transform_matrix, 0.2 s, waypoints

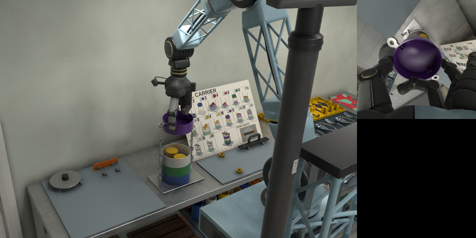R 621 5 289, -1 0 -100, 63 -78 0, 115, tips 0 -69 178, 30 123 158, 0 69 177, -30 -25 119. Base. Camera -506 774 972, 74 -51 -45, -56 -83 2
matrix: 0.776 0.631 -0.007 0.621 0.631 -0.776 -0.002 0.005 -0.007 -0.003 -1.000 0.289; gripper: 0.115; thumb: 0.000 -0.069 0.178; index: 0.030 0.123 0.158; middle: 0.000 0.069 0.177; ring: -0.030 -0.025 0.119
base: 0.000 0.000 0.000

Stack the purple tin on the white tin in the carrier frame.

matrix: 0.776 0.631 -0.004 0.625 0.631 -0.776 0.001 0.004 -0.002 -0.003 -1.000 0.285; gripper: 0.099; thumb: 0.000 -0.063 0.178; index: 0.030 0.122 0.159; middle: 0.000 0.058 0.178
